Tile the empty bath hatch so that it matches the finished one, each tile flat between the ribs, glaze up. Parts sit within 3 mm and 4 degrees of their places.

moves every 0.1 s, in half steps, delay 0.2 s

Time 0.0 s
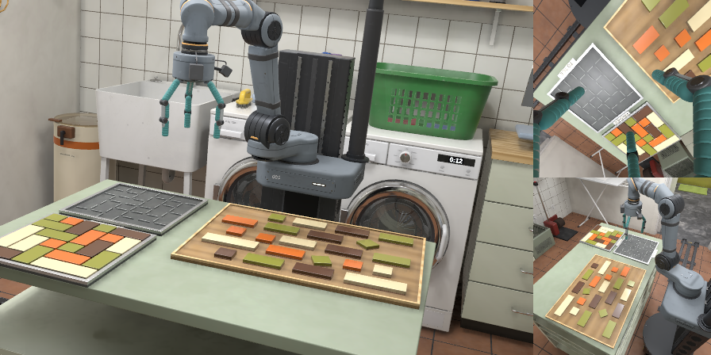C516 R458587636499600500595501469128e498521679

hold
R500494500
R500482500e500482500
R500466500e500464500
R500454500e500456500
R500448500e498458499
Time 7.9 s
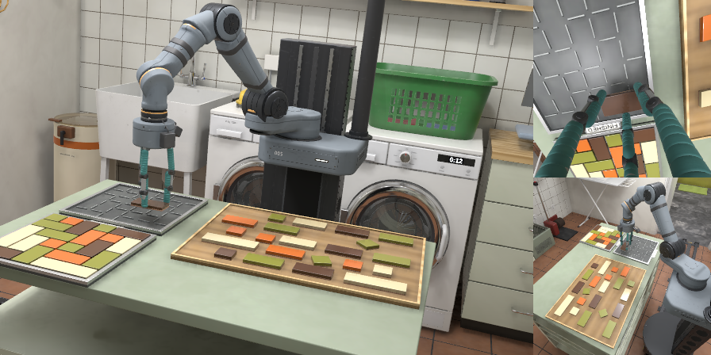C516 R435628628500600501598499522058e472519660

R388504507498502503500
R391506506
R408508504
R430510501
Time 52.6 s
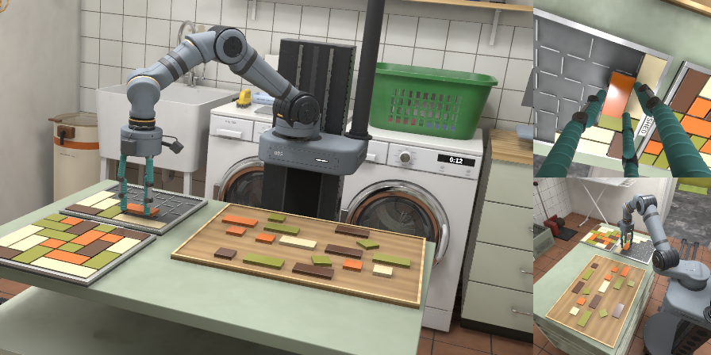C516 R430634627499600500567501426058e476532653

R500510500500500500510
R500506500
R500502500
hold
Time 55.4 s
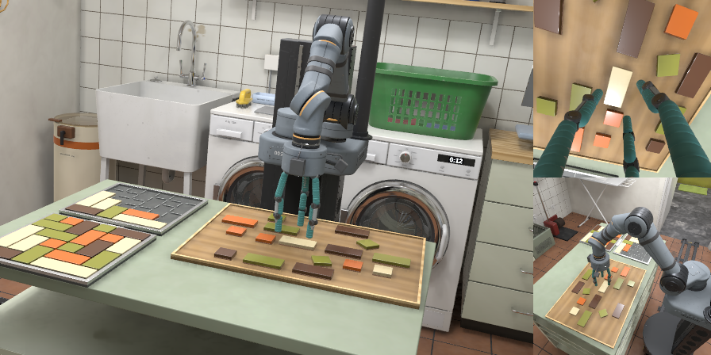C516 R531629600499600500569501427072e542519645

R604500474500498497500e559520493
R603502472
R602504473
R603506472
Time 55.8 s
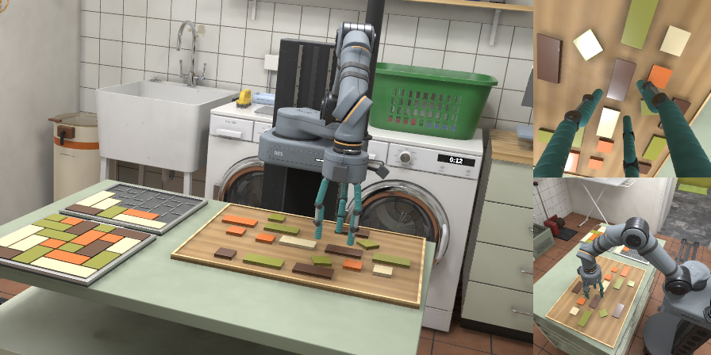C516 R557629593500600500569500428072e559523642

R598506472497498500500
R584508477
R564512484
R537514488
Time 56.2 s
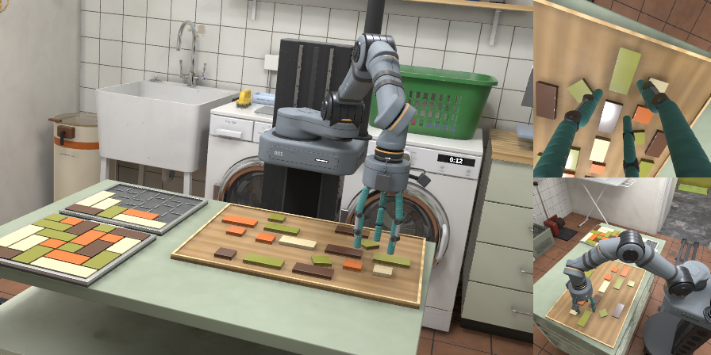C516 R578631588499600500570500428071e571529639

R521512493
hold
hold
R500500500
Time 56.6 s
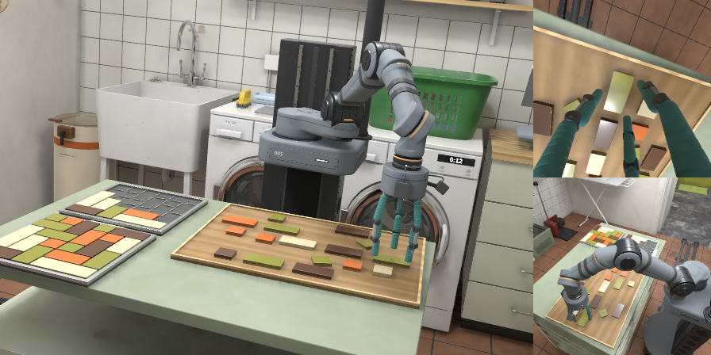C516 R584633586499600500570500428072e574532637

R500500500
R500502500
R498508499
R497516498
R497516498
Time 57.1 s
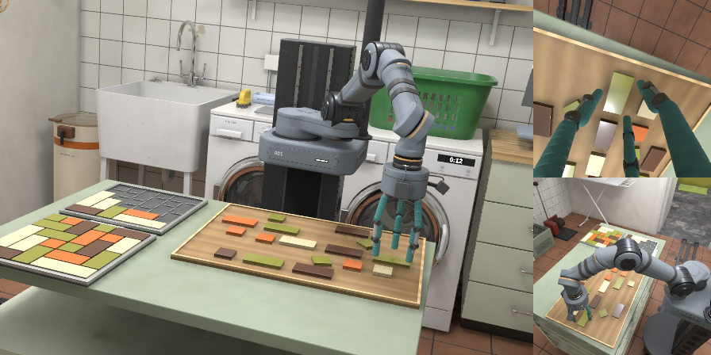C516 R584633586500600499570499429072e574532637

R498512499500500500460
R502508501500500500460
R502504501500500500460
R500502500500500500460
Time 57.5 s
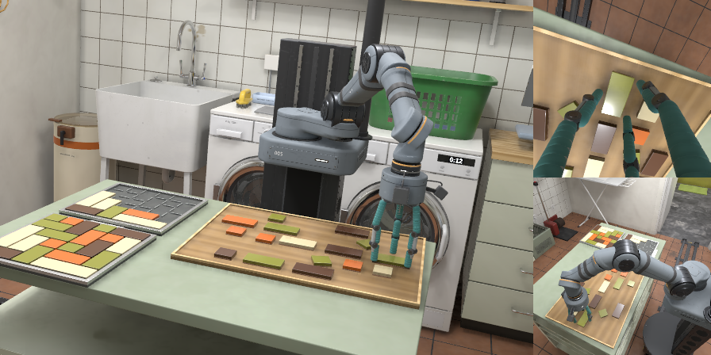C516 R584636586500600499570500428070e574534636

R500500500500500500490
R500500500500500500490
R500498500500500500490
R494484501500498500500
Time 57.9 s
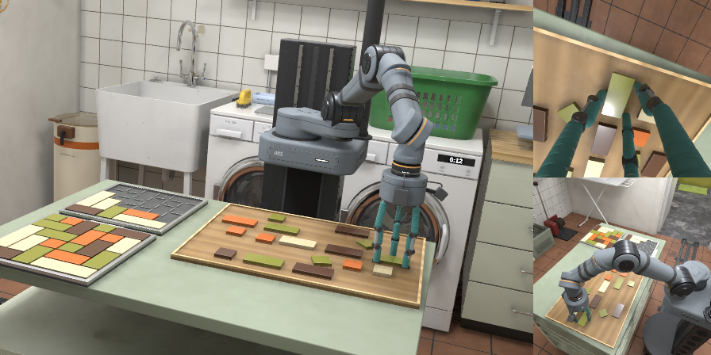C516 R584637586500600499570500428059e574534636

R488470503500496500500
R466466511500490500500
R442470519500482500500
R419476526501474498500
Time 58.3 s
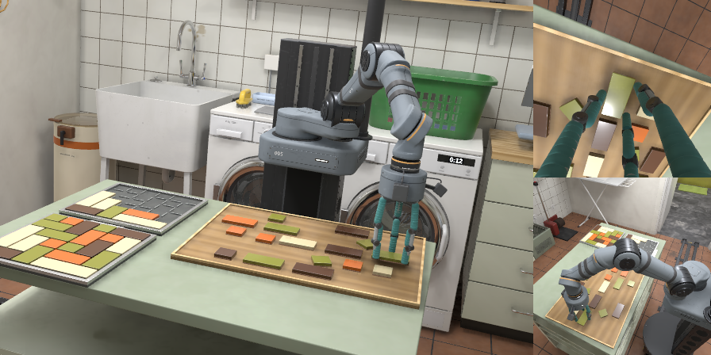C516 R583633586500600499571499430059e573532637

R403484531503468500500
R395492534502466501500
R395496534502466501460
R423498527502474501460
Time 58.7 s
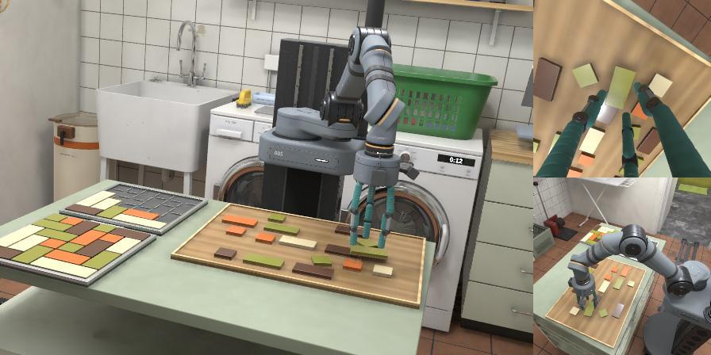C516 R566628591500600499583499444054e563523642

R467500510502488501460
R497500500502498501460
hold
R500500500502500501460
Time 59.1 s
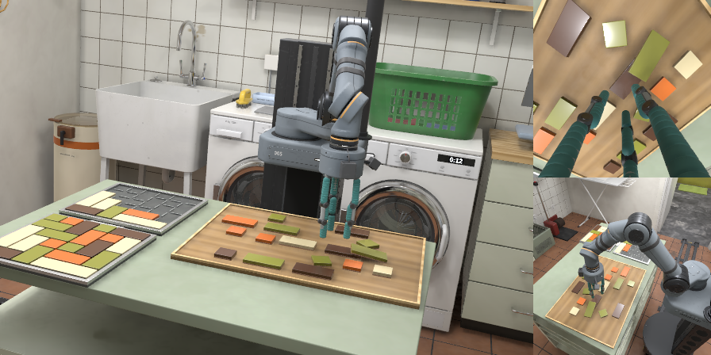C516 R550628597501600499592499461049e554519645

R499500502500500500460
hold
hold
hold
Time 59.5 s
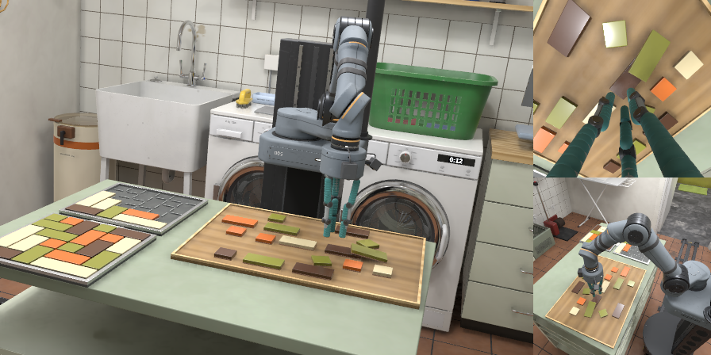C516 R550628597500600500592500460023e554519644

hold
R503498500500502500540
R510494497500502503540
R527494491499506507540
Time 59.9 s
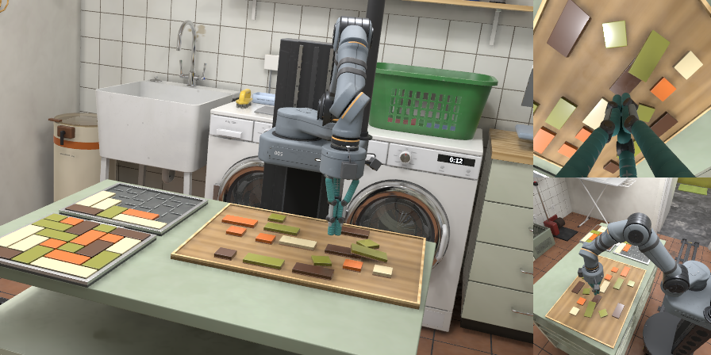C516 R550628597500600499592500460003e554519644

R547498486498514509540
R568500482499518514540
R578502477499520517540
R572506480499518514535
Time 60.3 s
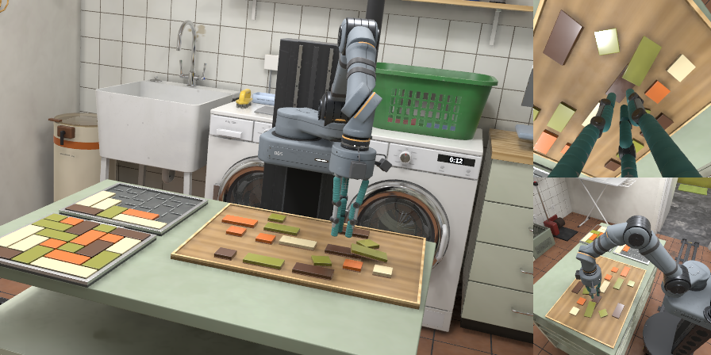C516 R556627595496600499589503455028e559520644

R552510485497514510500
R531510489498510506500
R518510494498506503500
R507506498499502502500
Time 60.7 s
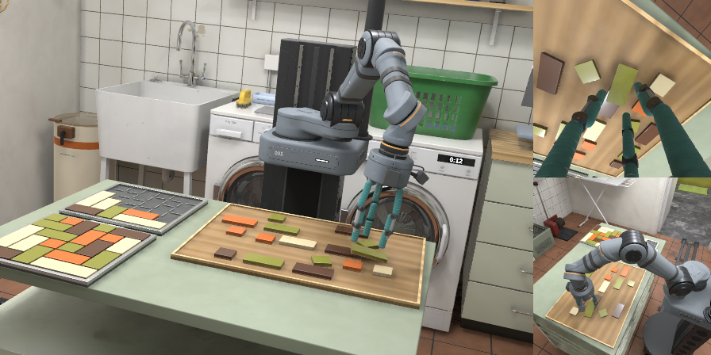C516 R571628590485599500581512443068e573527641

hold
R500500500
hold
R500502500
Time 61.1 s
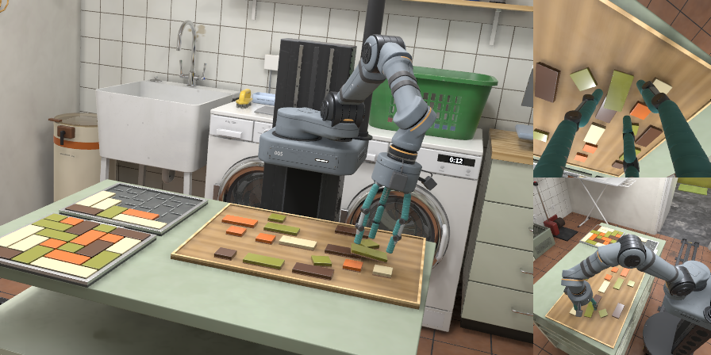C516 R573629590484599499580513441071e574528640

R498510499503500500500
R496518499506500499500
R496520499
R497518500
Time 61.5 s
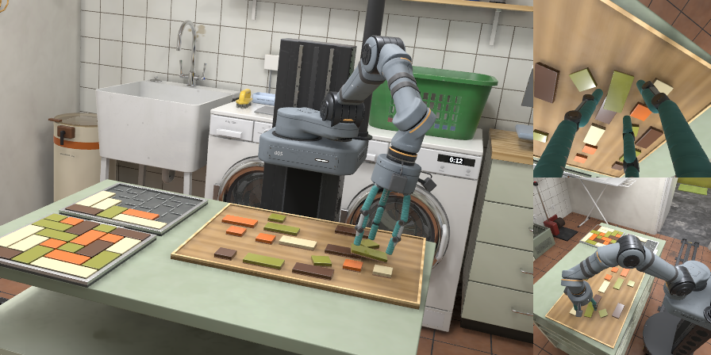C516 R573631590484599501580514441071e574529640

R499514502
R497510500500500500460
R498506499500500500460
R498504499500500500460
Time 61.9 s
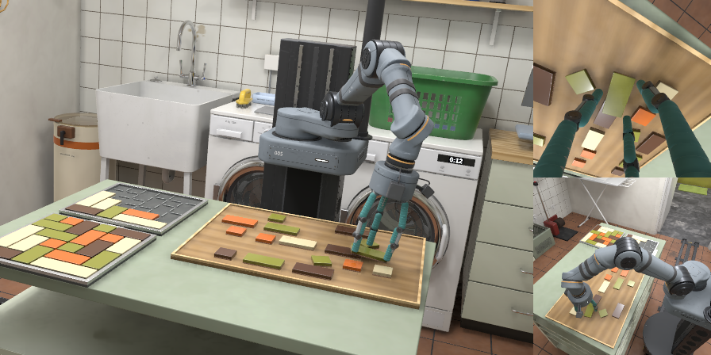C516 R572634590484599502580514441071e573531637

R500502500500500500460
R500500500500500500460
R500500500500500500490
R500498500500500500490
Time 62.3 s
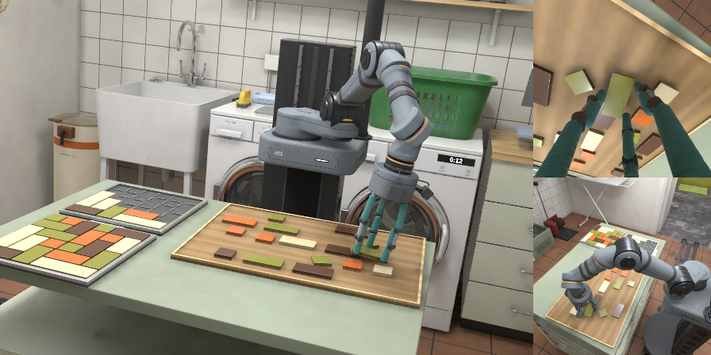C516 R572635590484599502580514441059e573531637

R502490501500500500490
R503478500
R497476500
R489480504501496498500
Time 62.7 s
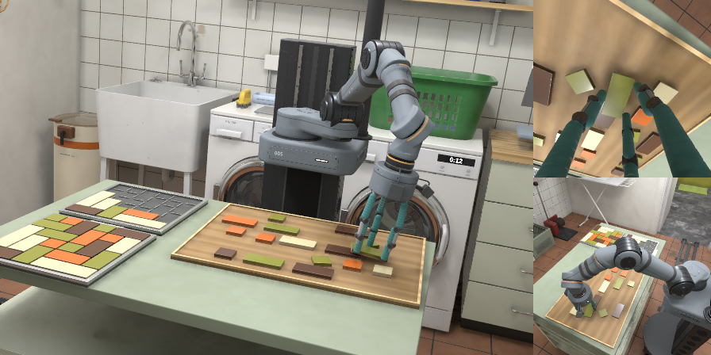C516 R572633590484599502580514441058e573531637

R467484510501490498500
R444486517501482498500
R418490527502474497500
R401492532504470495500
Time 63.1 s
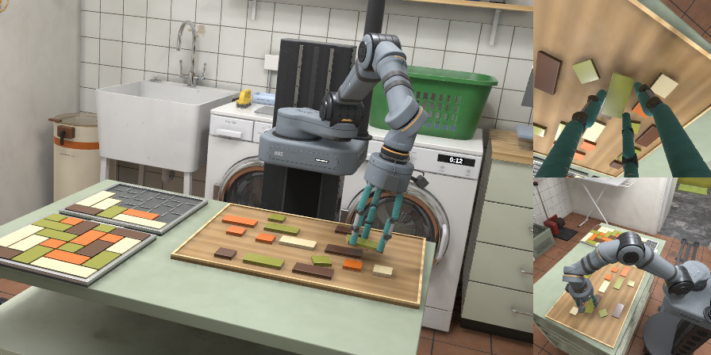C516 R567629591484599501583514446058e571527640

R393494533505468497500
R395496534504466498500
R396498533502466497500
R395500534502466497500e438484518
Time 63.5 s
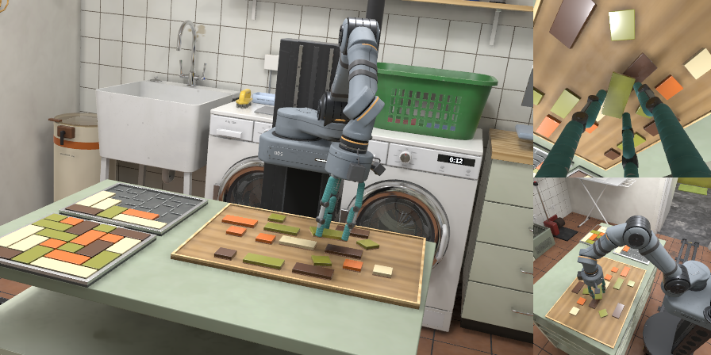C516 R543628599487599499595512471058e555518645

R395500534505466497500
R395500534504466498500
R394500532502466497500
R396500533502466497500
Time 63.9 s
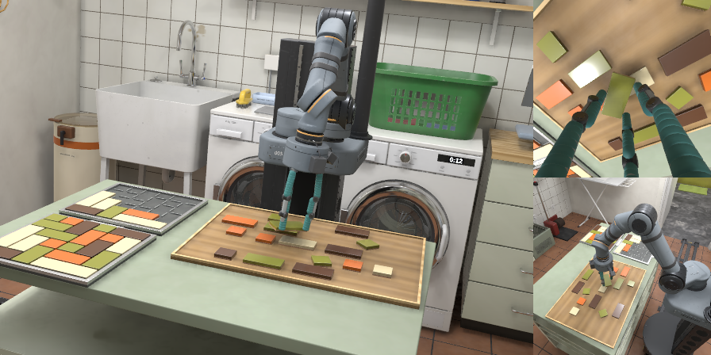C516 R522628606490600499599510494058e544515648

R395498534502468497500
R393498533502466497500
R395500534502466497500
R395500534502466497500
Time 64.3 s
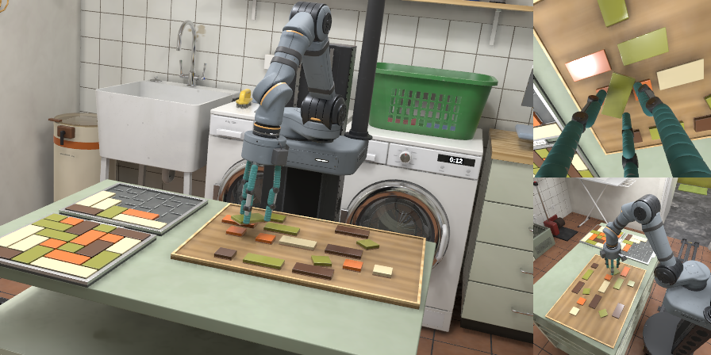C516 R499628613493600498598507519058e528513650

R396502533504466498500
R396504533502466497500
R393508533501466498500
R396510533501468498500
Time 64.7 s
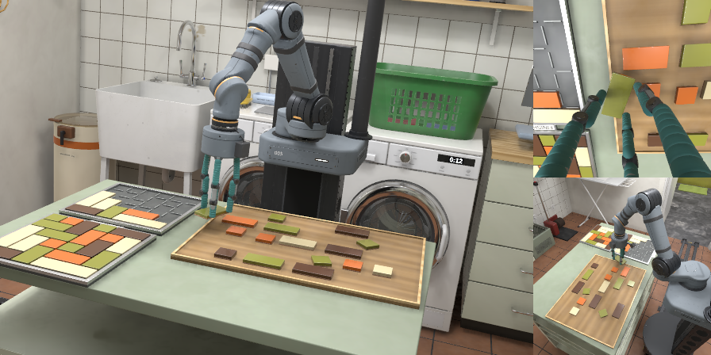C516 R476628621496600499590504544058e510513652

R415512528501472498500
R436514521501478498500
R460516512500486500500
R479516507
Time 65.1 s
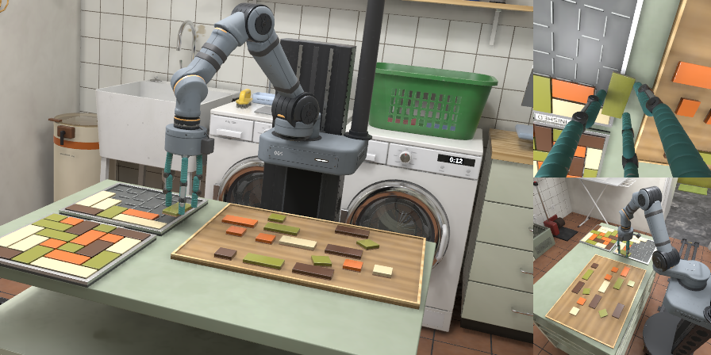C516 R455631627499600500578501563058e492517654

R492510504499498502500
hold
hold
hold
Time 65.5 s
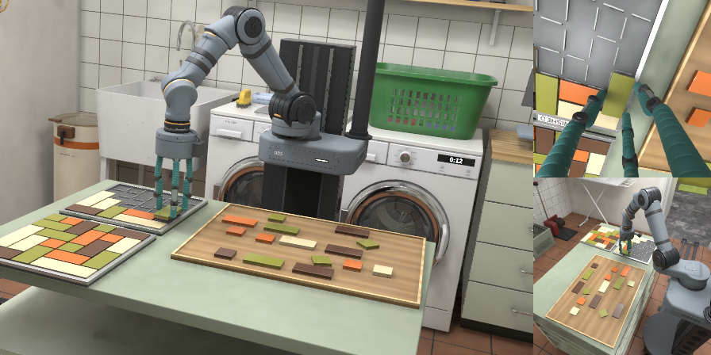C516 R451633629499600500575501567058e486519654

R498508499501498498500
R498516499501498496500
R498516499
R500510500500500500510
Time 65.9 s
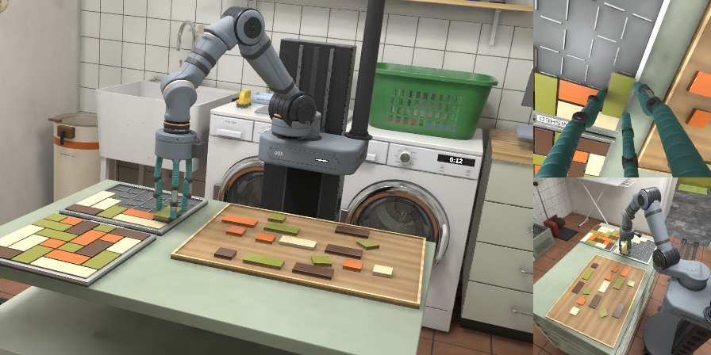C516 R451635628500600500574500567058e485521653

R502504501500500500500
hold
hold
R501498498
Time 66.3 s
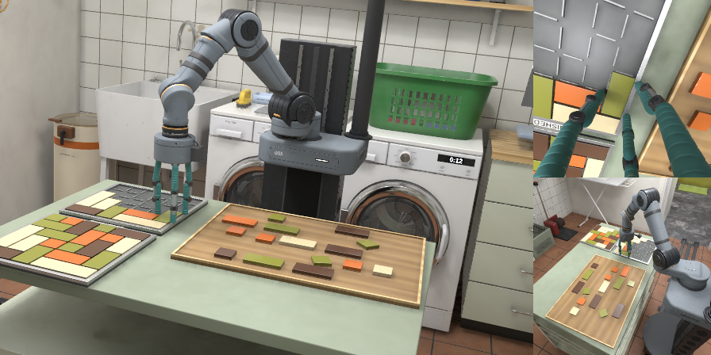C516 R451636628501600500574499567069e484521653

R505488497
R512476494500500500492
R531474489e537486501
R555476482
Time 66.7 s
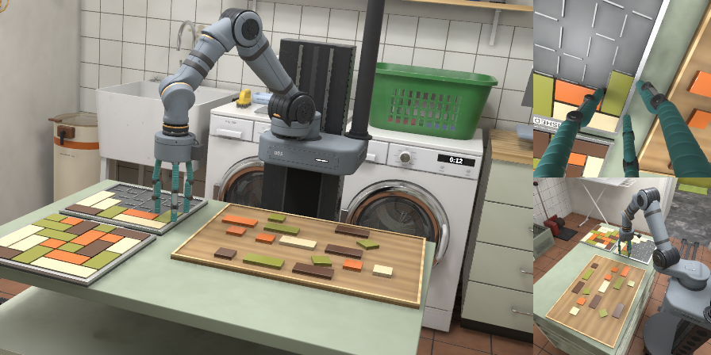C516 R452635628501600500574499567068e485521653

R581482472502498501500
R595488465
R601494462500498500500
R604496462500496500500
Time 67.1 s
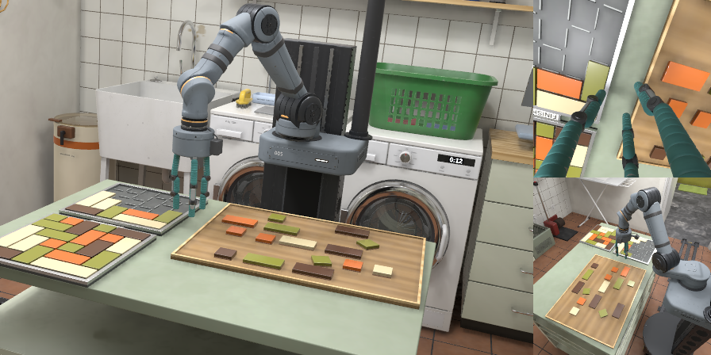C516 R465630623500600500574500568060e495517653

R602500463
R602502463500498500500
R602506463500498500500
R600506463500498500500
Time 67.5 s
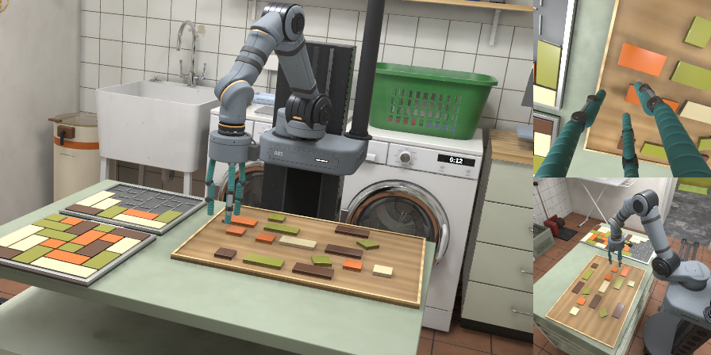C516 R491630614499600500572500569060e514514648

R583508468
R561510477498498499500
R538512487
R521512493
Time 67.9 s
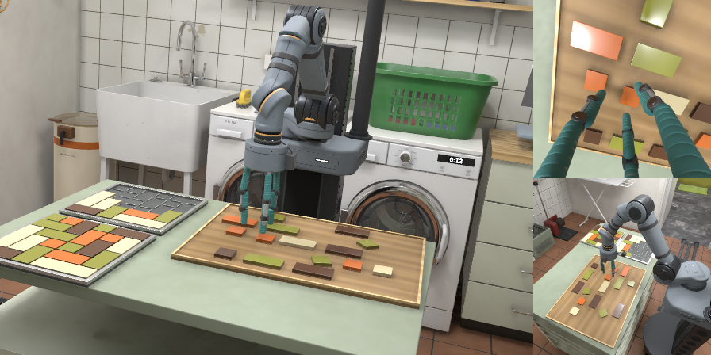C516 R509631607499600500571501570060e526515644

R508506496
hold
R500500500
hold
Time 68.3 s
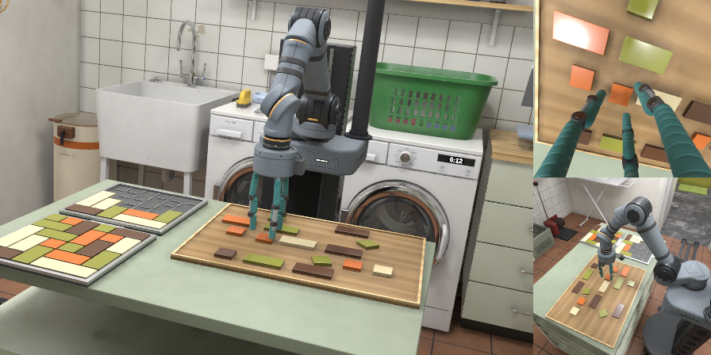C516 R512633606499600500571501570060e527516643

R500502500
R500508500
R500516500
R500516500
R500512500500500500460
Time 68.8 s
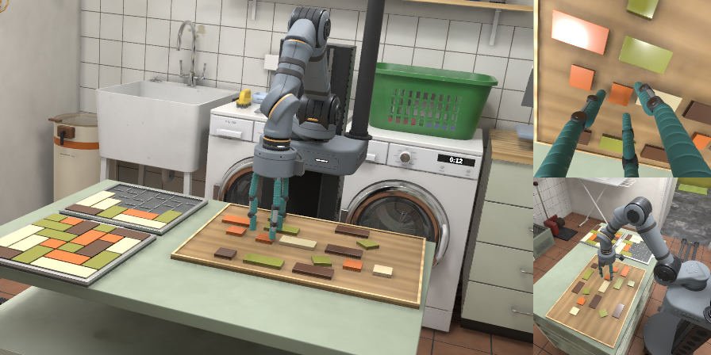C516 R512634606500600499571501570060e527516643

R500508500500500500460
R500504500500500500460
R500502500499500502460
R500500500499500502460
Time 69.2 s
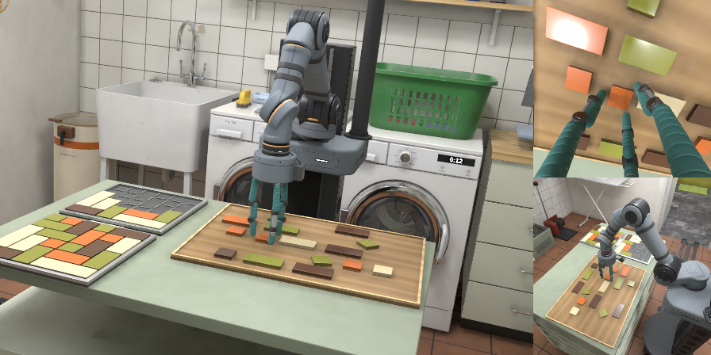C516 R512637606500600500571500570056e526518641

R500500500500500500490
R498498499501500498490
R497484500500502500490
R492470504500504500500
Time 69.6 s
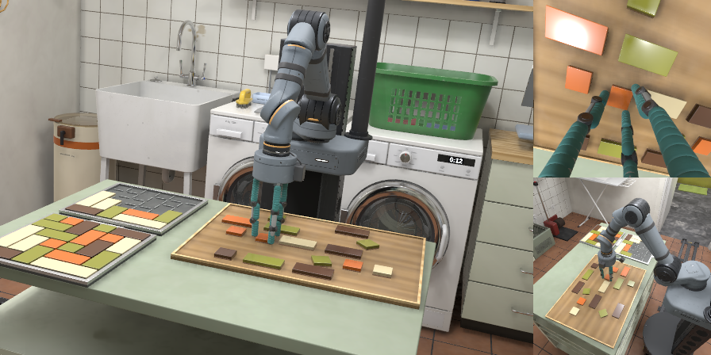C516 R512637606499600499571501570048e526518641

R477468510500512500500
R458472515500520500500
R442478523500528500500
R432486528500534500500
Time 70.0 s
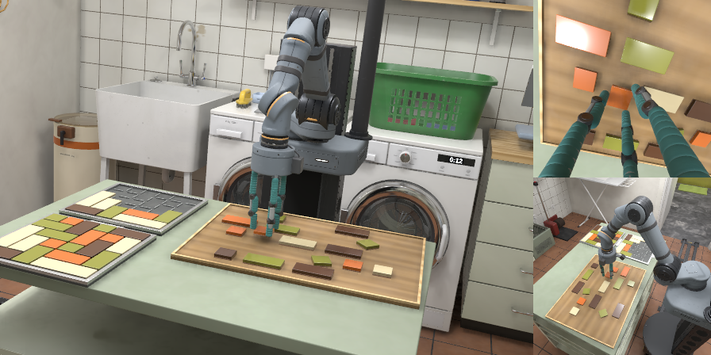C516 R510632607499600499574501567048e526515645

R425492531500536500500e464502517
R425494531500536500500
R427498529502536501500
R424500529502538501500
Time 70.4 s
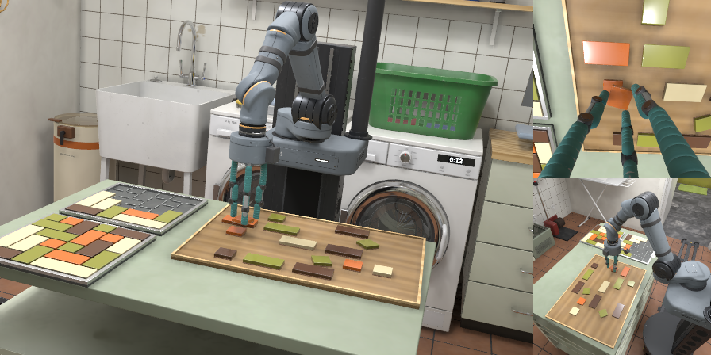C516 R495628613500600499588501547048e518514649

R424500529502538501500
R425500531500536500500
R425500531500536500500
R425500531500536500500
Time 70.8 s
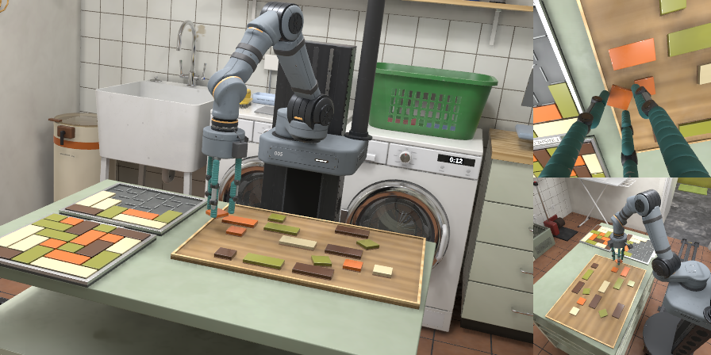C516 R479628619499600500598501520048e509515652

R425500531500536503500
R427500532500536503500
R425500531499536502500
R424500529500536500500
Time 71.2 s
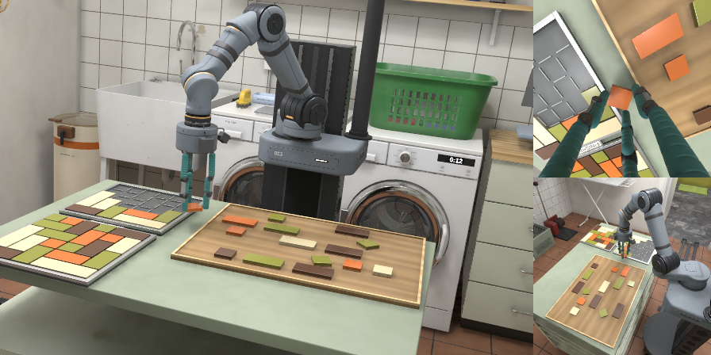C516 R462628626499600500600501493048e498516655

R424500529500538500500
R427500529500536503500
R427502529500536503500
R425504531500536500500
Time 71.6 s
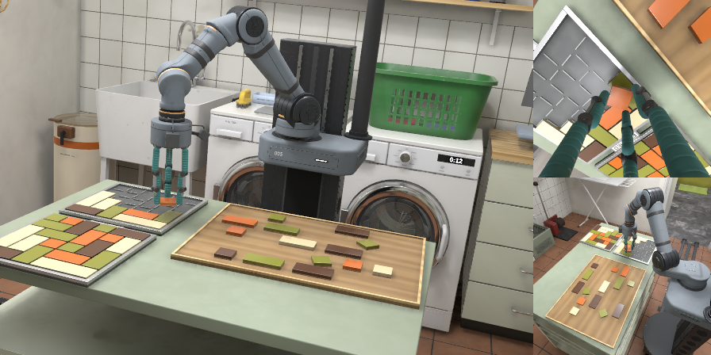C516 R446628633500600500594500465048e487519658

R424508529500536500500
R427510529499536502500
R440512524499530502500
R455514518499522502500
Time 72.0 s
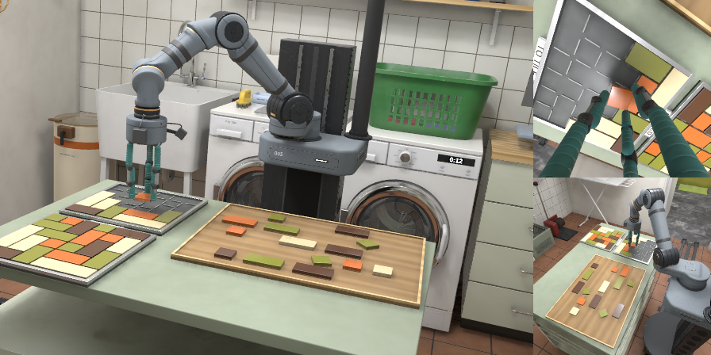C516 R429629640500600501580501440048e475524661

R471518511500514503500
R485516506
R495508503500502500500
R499502502500502500500
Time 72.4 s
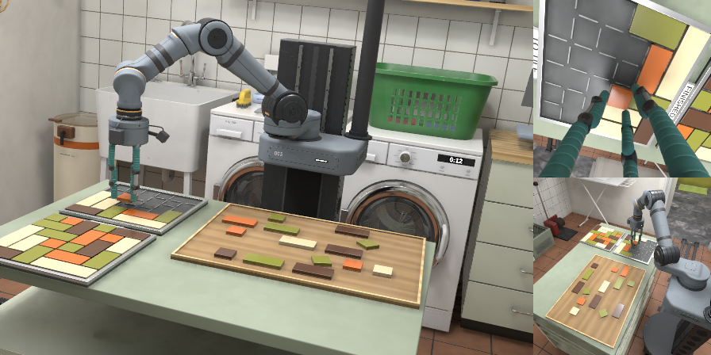C516 R419632644499600500568501427048e467529663

hold
hold
R501508498498500499500
R500516500
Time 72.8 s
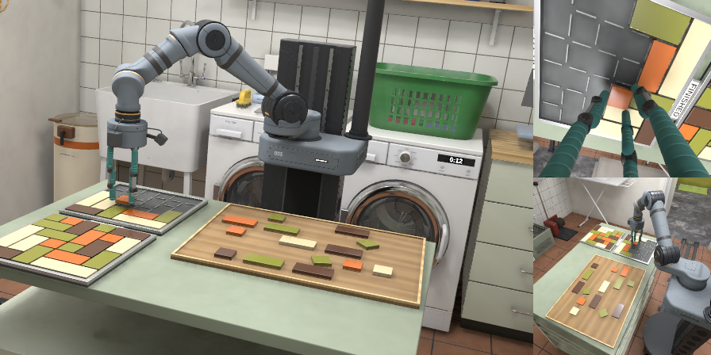C516 R418633644499600501567501426048e466530663

R499516502498498499500
R500510500498498499510
hold
hold
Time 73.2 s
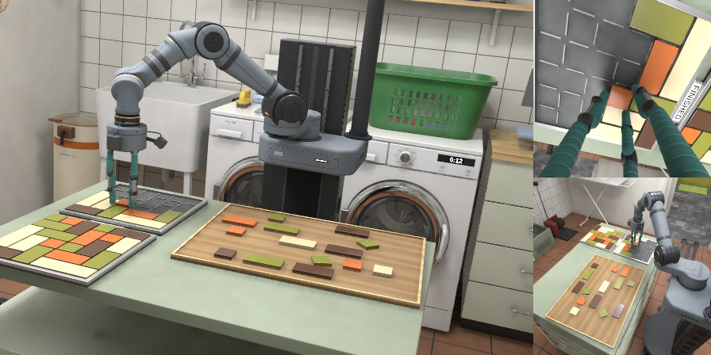C516 R418636644500600500567500426048e465531663

hold
hold
R506488499
R512476497
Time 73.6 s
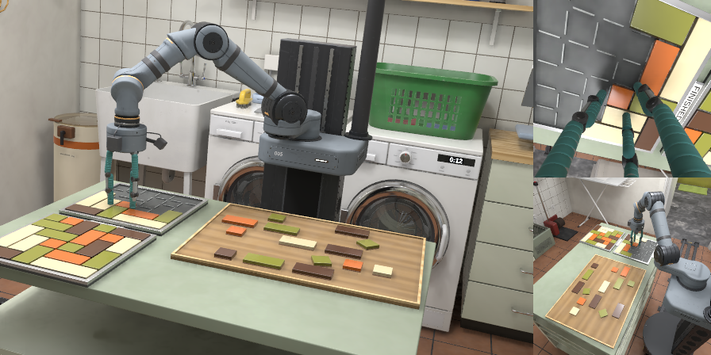C516 R418636644500600499568499426058e464531663

R533472493502502501500
R557478489500504500503
R582482483500504500500e571470490
R599488481
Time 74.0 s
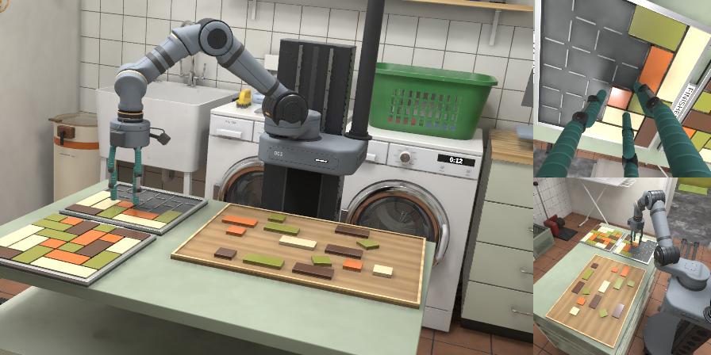C516 R422632644500600499567500426058e468528663

R606492478503504500500
R604496477
R604498477501504498500
R606500478501504498500
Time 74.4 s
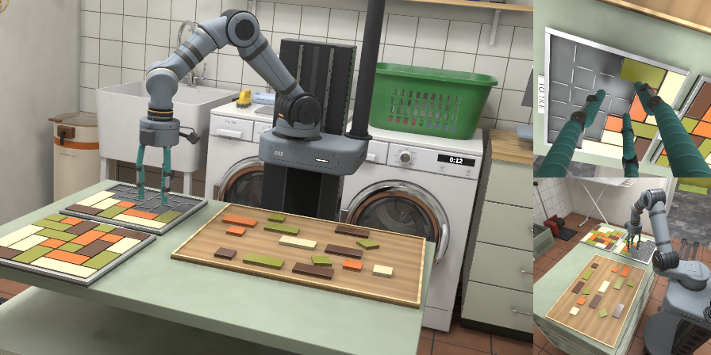C516 R442629639499600499565500424061e485521661

R607500480501504498500
R606500478501504498500
R606498478501504498500
R606500478501504498500
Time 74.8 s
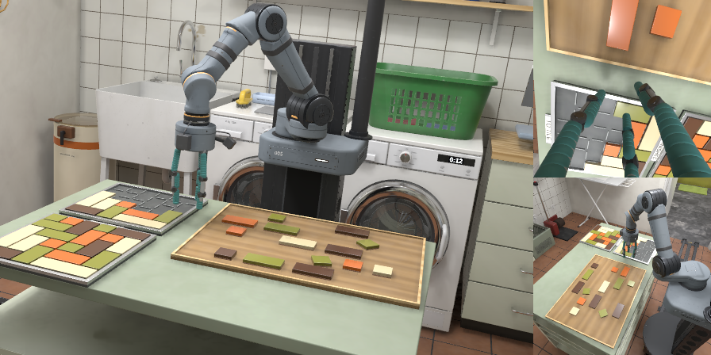C516 R465629634499600499563500422061e502516659

R606500478501504498500
R606500478501504498500
R604500477500504497500
R604500477500504497500
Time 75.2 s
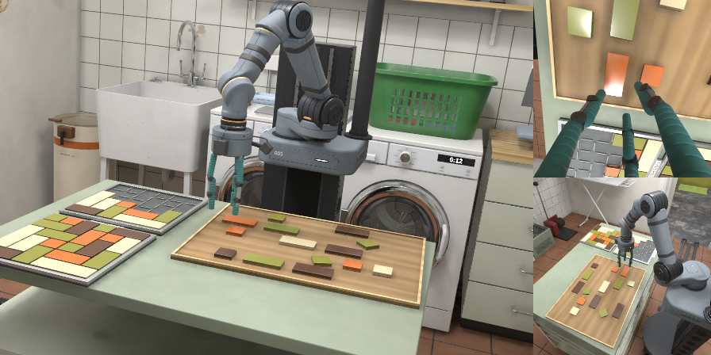C516 R488629630499600500560500420061e518512658

R606500478500504500500
R606500478500504500500
R604500480
R603500479501504498500
